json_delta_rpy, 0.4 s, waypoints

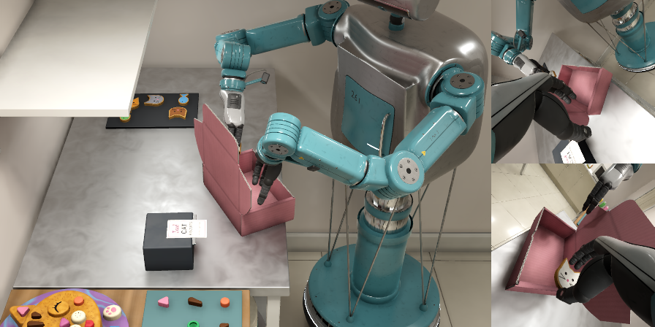R 508 -90 1003, 12 -6 -99, 51 86 1, 53, tips 14 12 124, 21 79 125, 4 79 125. L 573 148 1047, 29 -3 -96, 51 85 13, 62, tips 15 -9 124, 21 -85 125, 4 -85 126. Base. Camera 1224 1133 2015, -42 -68 -60, -85 52 0

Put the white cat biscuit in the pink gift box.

{"right": {"position": {"x": 22.6, "y": 108.7, "z": -12.6}, "rotation": {"roll": 1.5, "pitch": 0.0, "yaw": 16.9}, "grip": 0.40, "thumb": {"thumb_x": 0.2, "thumb_y": 11.0, "thumb_z": -1.0}, "index": {"index_x": -0.3, "index_y": -7.7, "index_z": -0.9}, "middle": {"middle_x": 0.2, "middle_y": -4.5, "middle_z": -1.5}}, "left": {"position": {"x": 0.1, "y": 0.1, "z": 0.0}, "rotation": {"roll": -0.1, "pitch": 0.0, "yaw": 0.0}, "grip": 0.65, "thumb": {"thumb_x": 0.2, "thumb_y": 1.0, "thumb_z": -0.2}, "index": {"index_x": 0.0, "index_y": -0.2, "index_z": 0.0}, "middle": {"middle_x": 0.0, "middle_y": -0.2, "middle_z": 0.0}}}
